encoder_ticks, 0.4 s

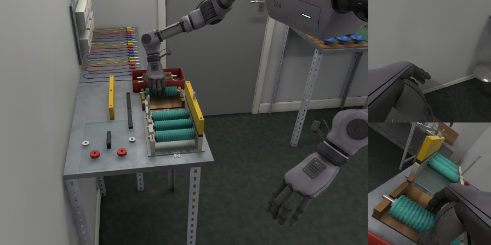R joints -5 48 62 91 -78 -104, 272 -537 36, -8 3 -100, 32 95 0, 45, tips 15 17 125, 23 77 126, 5 77 126, -13 77 122, -34 77 110. L joints -39 62 133 17 -51 51, 355 387 235, 0 0 -100, -100 0 0, 96, tips 15 12 123, 26 -105 124, 5 -106 125, -16 -106 122, -40 -102 103. Torso joints 668. Base. Camera 840 729 836, -39 -71 -58, -88 47 2
1995,2594,2753,3086,1162,868,45,15,17,125,23,77,126,5,77,126,-13,77,122,-34,77,110,1610,2757,3556,2237,1473,2625,96,15,12,123,26,-105,124,5,-106,125,-16,-106,122,-40,-102,103,668,0,0,2048

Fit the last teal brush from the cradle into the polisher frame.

2003,2586,2741,3076,1161,861,42,15,19,125,23,74,126,5,75,126,-13,75,122,-34,77,110,1609,2757,3555,2238,1474,2626,96,15,12,123,26,-105,124,5,-106,125,-16,-106,122,-40,-102,103,668,0,0,2048
